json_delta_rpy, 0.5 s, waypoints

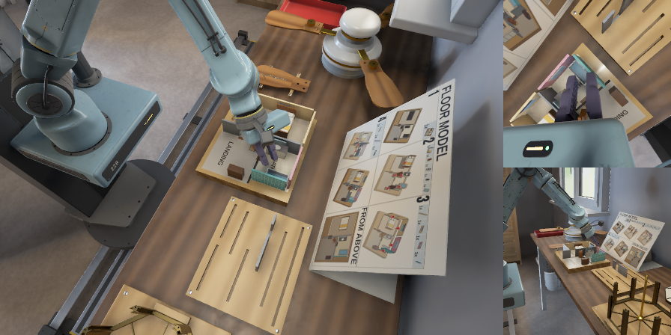R 603 40 139, 49 -33 -81, -57 -82 -1, 14. Base. Camera 694 -287 688, -18 47 -87, 93 36 0

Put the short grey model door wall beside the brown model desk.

{"arm": {"position": {"x": 29.0, "y": -85.7, "z": -0.1}, "rotation": {"roll": -0.1, "pitch": 0.5, "yaw": -34.5}}, "base": {"forward": 0.0, "left": -0.2, "turn_left": 0.0}}
